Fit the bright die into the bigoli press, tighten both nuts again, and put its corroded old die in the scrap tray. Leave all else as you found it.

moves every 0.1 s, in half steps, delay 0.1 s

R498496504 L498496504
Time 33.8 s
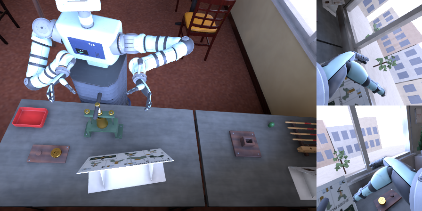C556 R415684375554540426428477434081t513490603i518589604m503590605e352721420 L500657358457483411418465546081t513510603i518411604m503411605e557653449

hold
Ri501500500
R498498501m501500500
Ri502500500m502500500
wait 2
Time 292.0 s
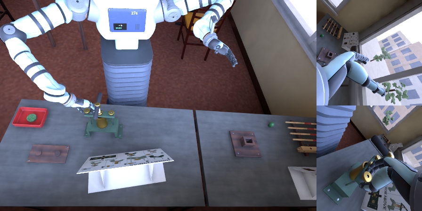C556 R435713374500600500599500510032t513517605i520561605m505561605e367639416 L586618392489483402408465517081t513510603i518411604m503411605e604599497

R503498500501394502500
R501496502500394503500
R500496503500394503500
R500498503500394503500e575500463
R498498501498394504500
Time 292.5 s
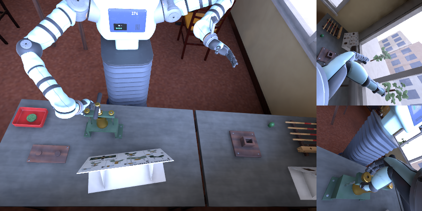C556 R436714374502600501535499594032t513517605i520561605m505561605e385644404 L586619391489483402408465517081t513510603i518411604m503411605e604599497

R497496500498394504500
R498498501498394504500
R498498501497394502500e537490486
R498496501497394502500
R497496500498394504500
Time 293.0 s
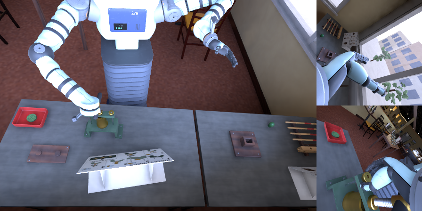C556 R436714374501600500439500580032t513517605i520561605m505561605e398644398 L586619392489483402408465517081t513510603i518411604m503411605e604599497

R497498500498396501500
R498498501498396501500
R498498501498396501500
R498498501498402501500
R497496502498418501500e455552533
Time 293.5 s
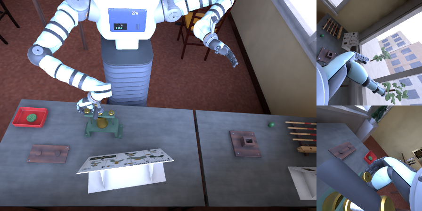C556 R436714374500600501400500492032t513517605i520561605m505561605e395648400 L586619392489483402408465517081t513510603i518411604m503411605e604599497

R497496502497442500500
R497498502499474498500
R498500501500494500500
hold
hold
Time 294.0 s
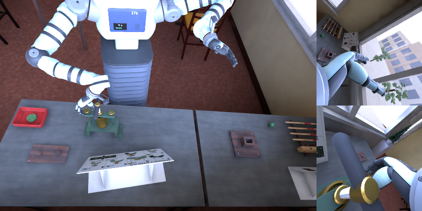C556 R436713374500600500410500457032t513517605i520561605m505561605e388656406 L586619392489483402408465517081t513510603i518411604m503411605e604599497

hold
hold
hold
R497498502
hold
hold
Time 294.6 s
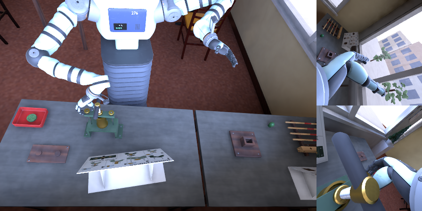C556 R436714374500600500409500458032t513517605i520561605m505561605e388656406 L586619392489483402408465517081t513510603i518411604m503411605e604599497

Rt500503500i500498500m500498500
Rt500505500i500496500m500496500
R500496503t500505500i500496500m500496500
Rt500500499i500496500m500496500
Rt500499500i500496500m500496500
Rt500505499i499499500m500499500
Rt501512498i499497499m500497499
Rt501518495i499494498m500494497
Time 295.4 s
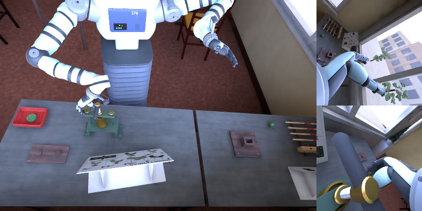C556 R436713374500600500409500458023t513520604i520556605m505556605e388656405 L586619392489483402408465517081t513510603i518411604m503411605e604599497

Rt501518495i499493498
Rt502518495i499492498m500492497
R497498500500504500500t502517495
R497498500500526500500t502514496i499493498m500494498
R497498502500554500500t502516496m500493498
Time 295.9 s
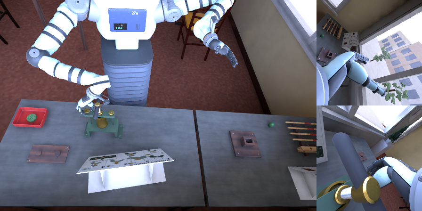C556 R436714374500600500408500461021t512522604i520555605m505555605e388656405 L586619392489483402408465517081t513510603i518411604m503411605e604599497

R498498501500580500500t502517495i499493498
R498498501500598500500
R498498501500604500500
R497498502499606498500
R497498502499606498500
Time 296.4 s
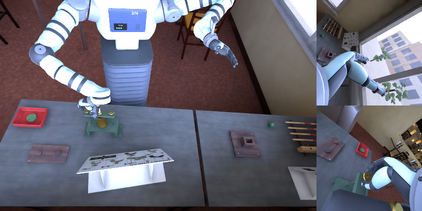C556 R436714374499600500409500542020t512522604i520555605m505555605e398645398 L586619392489483402408465517081t513510603i518411604m503411605e604599497

R497498502502606499500
R497498502502606499500
R497498502500606500500
R497498502499606498500
R497498502499606498500
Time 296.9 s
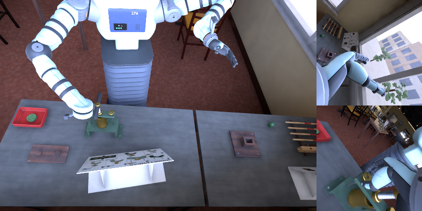C556 R436714374499600500478500598020t512522604i520555605m505555605e397642398 L586619391489483402408465517081t513510603i518411604m503411605e604599497

R497498502500606500500t504517495m499493497
R497498502500606500500
R497498502499606498500
R497498502499606498500
R497498502499606498500e434478545
